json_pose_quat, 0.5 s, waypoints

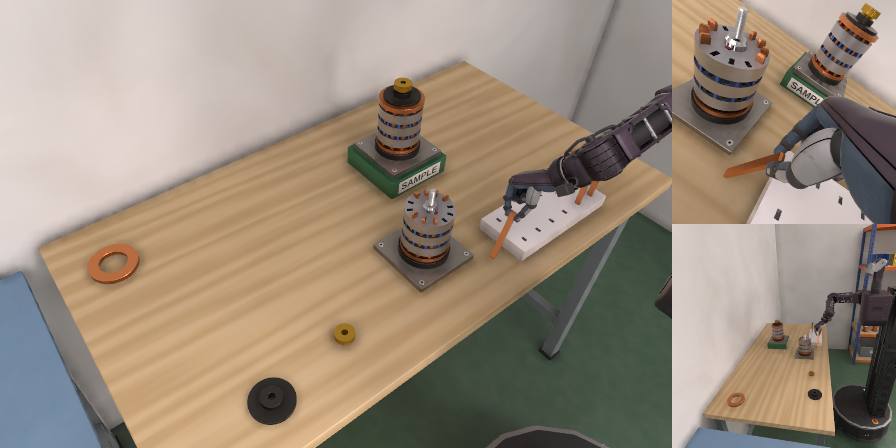R 425 -57 123, -2 24 -97, 100 7 -1, 1, tips 12 29 105, 13 49 106, 6 37 56, -8 35 50, -18 34 45. Base. Camera 19 681 891, 56 -42 -72, -60 -80 0
{"arm": {"position": [0.425, -0.057, 0.123], "rotation": [0.091, -0.678, -0.725, -0.080], "gripper": 0.001, "thumb": [0.012, 0.029, 0.105], "index": [0.013, 0.049, 0.106], "middle": [0.006, 0.037, 0.056], "ring": [-0.008, 0.035, 0.050], "little": [-0.018, 0.034, 0.045]}, "base": [0.000, 0.000, 0.000]}

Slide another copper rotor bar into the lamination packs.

{"arm": {"position": [0.425, -0.058, 0.132], "rotation": [0.117, -0.674, -0.721, -0.108], "gripper": 0.000, "thumb": [0.014, 0.036, 0.103], "index": [0.014, 0.042, 0.104], "ring": [-0.008, 0.036, 0.049]}}
